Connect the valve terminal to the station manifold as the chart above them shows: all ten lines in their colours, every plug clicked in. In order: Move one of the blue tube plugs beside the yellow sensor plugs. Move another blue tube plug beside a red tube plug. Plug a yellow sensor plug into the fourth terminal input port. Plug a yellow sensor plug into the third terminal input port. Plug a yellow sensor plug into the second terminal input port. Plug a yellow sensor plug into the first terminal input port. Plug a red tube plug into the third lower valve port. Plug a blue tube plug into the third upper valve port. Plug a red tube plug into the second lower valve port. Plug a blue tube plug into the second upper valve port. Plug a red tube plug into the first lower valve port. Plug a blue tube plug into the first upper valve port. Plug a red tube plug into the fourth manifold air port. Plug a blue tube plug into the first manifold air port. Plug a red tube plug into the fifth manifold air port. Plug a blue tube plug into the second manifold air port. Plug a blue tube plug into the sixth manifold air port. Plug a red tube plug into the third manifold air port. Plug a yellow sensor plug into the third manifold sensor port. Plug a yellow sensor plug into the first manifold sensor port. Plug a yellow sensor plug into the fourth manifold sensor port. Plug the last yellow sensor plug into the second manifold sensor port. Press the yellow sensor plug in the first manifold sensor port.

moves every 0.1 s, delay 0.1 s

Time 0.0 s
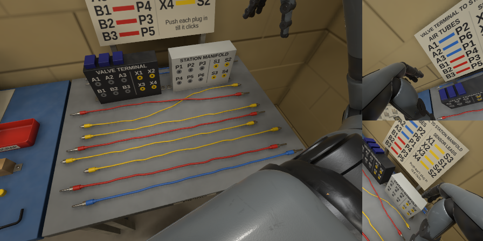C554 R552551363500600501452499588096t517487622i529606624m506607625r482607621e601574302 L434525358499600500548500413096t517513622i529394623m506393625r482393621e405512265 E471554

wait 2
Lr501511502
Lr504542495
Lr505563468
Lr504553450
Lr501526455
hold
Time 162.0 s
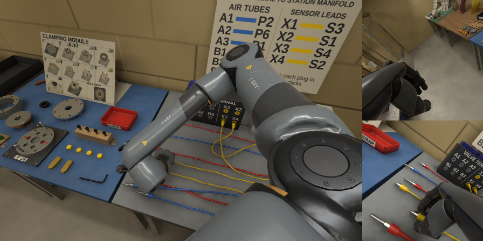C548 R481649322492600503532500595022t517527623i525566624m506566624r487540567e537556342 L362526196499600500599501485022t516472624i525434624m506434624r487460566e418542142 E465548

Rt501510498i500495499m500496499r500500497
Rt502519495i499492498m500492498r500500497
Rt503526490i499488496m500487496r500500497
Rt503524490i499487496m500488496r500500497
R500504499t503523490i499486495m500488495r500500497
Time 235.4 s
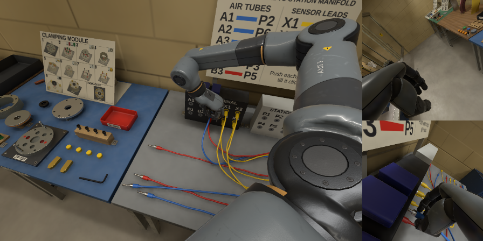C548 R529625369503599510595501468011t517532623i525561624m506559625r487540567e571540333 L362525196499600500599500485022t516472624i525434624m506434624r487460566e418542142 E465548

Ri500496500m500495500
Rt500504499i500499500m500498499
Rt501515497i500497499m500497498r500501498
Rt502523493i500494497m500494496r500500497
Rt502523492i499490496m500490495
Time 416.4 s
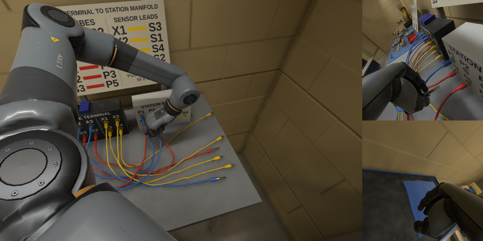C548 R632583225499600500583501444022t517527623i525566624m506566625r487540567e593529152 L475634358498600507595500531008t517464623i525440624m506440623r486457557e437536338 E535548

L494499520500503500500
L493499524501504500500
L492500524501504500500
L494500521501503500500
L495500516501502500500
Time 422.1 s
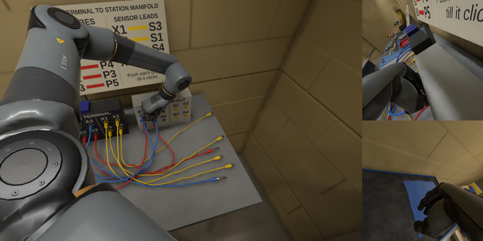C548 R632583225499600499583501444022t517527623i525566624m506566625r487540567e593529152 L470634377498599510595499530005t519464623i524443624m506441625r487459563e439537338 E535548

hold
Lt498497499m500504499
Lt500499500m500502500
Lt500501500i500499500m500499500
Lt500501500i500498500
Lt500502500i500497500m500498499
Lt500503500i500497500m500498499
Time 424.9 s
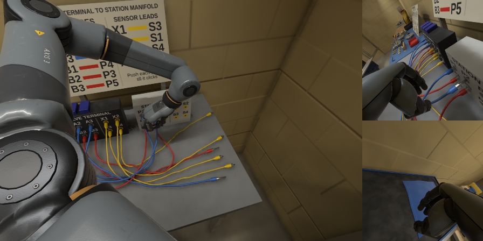C548 R632583225499600500583501444022t517527623i525566624m506566625r487540567e593529152 L475625358497600509595500530022t517472623i525434625m506434625r487459567e434532336 E535548

L497504514506499501500
L495508520508498502500
L494512524509498502500e509502504
L495515521507498501500
L497515515
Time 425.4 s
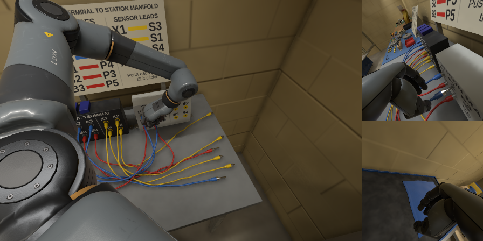C548 R632583225499600500583501444022t517527623i525566624m506566625r487540567e593529152 L473630368494597522594499533022t517472623i525434625m506434625r487459567e437533337 E535548

L497514510501500500500
L497512507
L499509505
L499506503
hold
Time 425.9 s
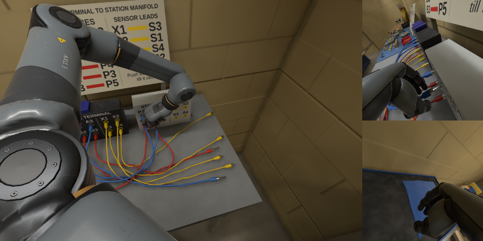C548 R632583225499600500583501444022t517527623i525566624m506566625r487540567e593530152 L472636372494597522594498533022t517472623i525434625m506434625r487459567e440536339 E535548

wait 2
Lt500496500i500505500m500505500
hold
Li500505500m500505500
Lt500497500i500505500m500505500
Lt500497500i500501500m500505500
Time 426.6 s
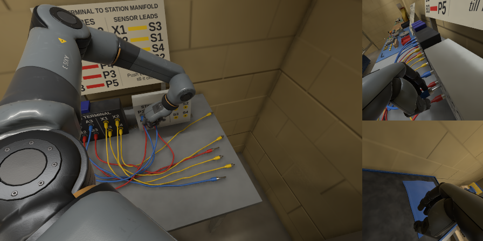C548 R632583225499600500583501444022t517527623i525566624m506566625r487540567e593529152 L471636372494597522594498533014t517469623i525438625m506439625r487459567e440536339 E535548

Lm500505500
Lt500499501i500499500m500505500
Lt500494499i500506499m500504498r500500499
Lt501485495i499511497m500508496r500500497
Lt502477491i499515495m500512493
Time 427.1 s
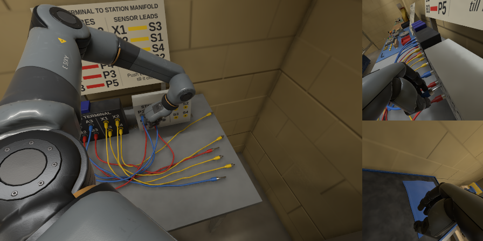C548 R632583225499600500583501444022t517527623i525566624m506566625r487540567e593529152 L471636372494597522594498533009t517467624i525440625m506443625r487459566e440536339 E535548

Lm500512494r500500497
Lr500500497
Lm500511495
Lr500500497
hold
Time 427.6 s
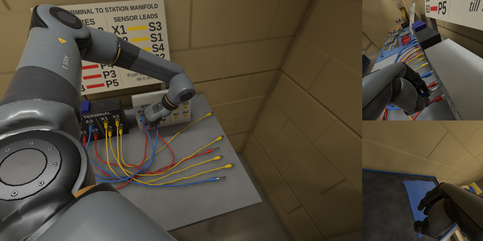C548 R632583225499600500583501444022t517527623i525566624m506566625r487540567e593529152 L471636372494597523594498533007t517465623i525441625m506444625r487459561e440536339 E535548

Lr500500497
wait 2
L500499501497501499500r500499498
L500497501493502498500
L499496501491502498500
L499496502492502498500r500498499
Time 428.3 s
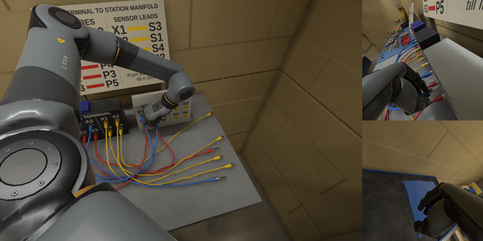C548 R632583225499600500583501444022t517527623i525566624m506566625r487540567e593529152 L471635372496599516595499531007t517465623i525441625m506444625r487458557e439536338 E535548

L500497501495501499500
L500499500
hold
hold
L499500503t503478491i499514495m500512494
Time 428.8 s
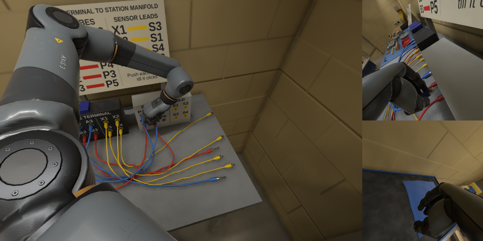C548 R632583225499600500583501444022t517527623i525566624m506566625r487540567e593529152 L471634372497599510595500530007t517465623i525441625m506444625r486457556e438536338 E535548

L498500506t503477491
L498500509
L498500511t503476491i499515495
L497500513m500513494
L497501514
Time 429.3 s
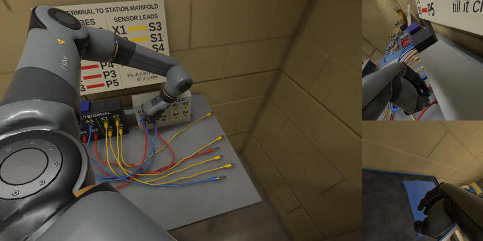C548 R632583225499600500583501444022t517527623i525566624m506566625r487540567e593530153 L470634376497600509595500530006t516465623i525441625m506443625r486457556e439537339 E535548

L497501516
L497501516
hold
hold
L500500506
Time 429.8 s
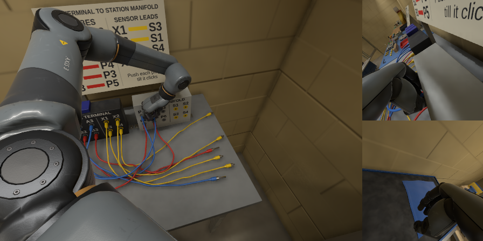C548 R632583225499600500583501444022t517527623i525566624m506566625r487540567e593530153 L469634379497600509595500530006t515465623i525441625m506443625r486457556e440538340 E535548

L501500503
L501500500
L502500498
L502500498
hold
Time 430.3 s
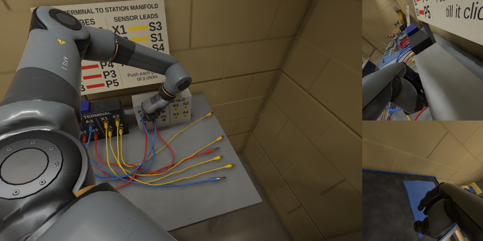C548 R632583225499600499583501444022t517527623i525566624m506566625r487540567e593529152 L470634377497599510595500530006t516465623i525441625m506443625r486457556e439537338 E535548

hold
Lt503478492i499514495m500512494r500501501
Lt502490496i500506497m500504496r500502504
Lt501503500i500496499m500494499r500502506
Lt501507500i501493499m500491499r500503508
Lt500508501i501493500m500491500r500502507
Lr500500505
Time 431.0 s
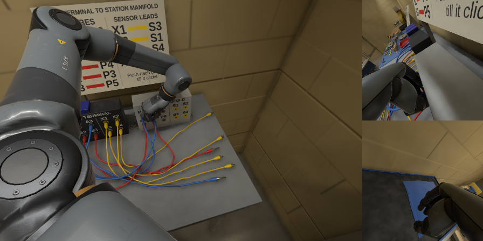C548 R632583225499600499583501444022t517527623i525566624m506566625r487540567e593529152 L470634377497599510595500530016t517469623i525436624m506437624r487460563e439537338 E535548

Lt500502500i500499500m500498500
hold
L499499499m500501500
L500497498
L501493495500501500500
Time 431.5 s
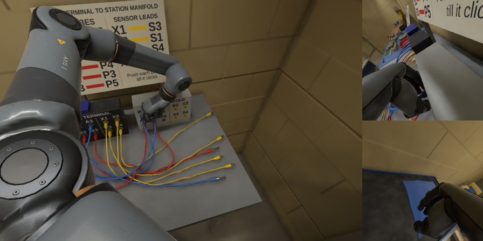C548 R632583225499600499583501444022t517527623i525566624m506566625r487540567e593529152 L470634377497599510595500530022t517472623i525434625m506433624r487459567e439537338 E535548

L503488490500502500500
L506486485500505500500
L510486480500509500500
L514489475500513500500
L518493473500516500500
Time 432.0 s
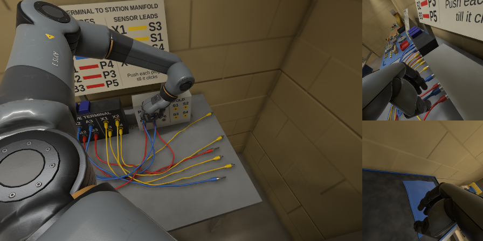C548 R632583225499600499583501444022t517527623i525566624m506566625r487540567e593529152 L473628369499599511598499520022t517472623i525434625m506434624r487459567e435533336 E535548

L521496472500517501500e507492501
L523497473499518501500
L524499474499518500500
L524501474499518500500
L524501475500518500500
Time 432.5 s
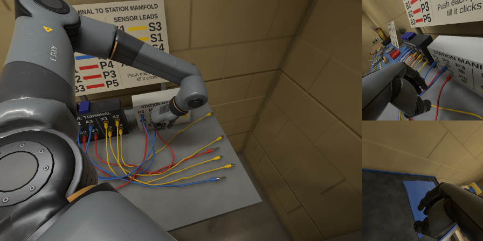C548 R632583225499600500583501444022t517527623i525566624m506566625r487540567e593529152 L485626355502599510599500487022t517472623i525434625m506434624r487459567e441530338 E535548

L525501475500519500500
L526502475500519500500
L526503476500518500500
L526505476499518500500e527500504
L526506476499518500500e529500503
